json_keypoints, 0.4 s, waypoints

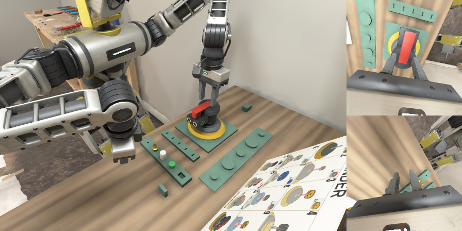R 330 -211 903, -28 5 -96, -79 55 26, 27. L 391 117 931, 1 0 -100, -98 19 -1, 42. Base. Camera 639 -371 1289, -50 60 -63, 78 63 -1
{"right": {"points": [363.5, -216.8, 1017.8, 348.8, -223.7, 896.5, 311.4, -197.8, 908.7]}, "left": {"points": [390.7, 117.3, 1050.6, 361.2, 122.8, 930.4, 421.8, 110.7, 930.8]}, "base": [0.0, 0.0, 0.000]}

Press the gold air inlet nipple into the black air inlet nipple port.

{"right": {"points": [382.5, -166.1, 987.0, 334.4, -176.1, 875.0, 316.5, -134.9, 888.9]}, "left": {"points": [394.9, 137.6, 1031.5, 365.0, 143.6, 911.4, 425.6, 131.5, 911.6]}, "base": [-0.1, -0.1, 0.000]}
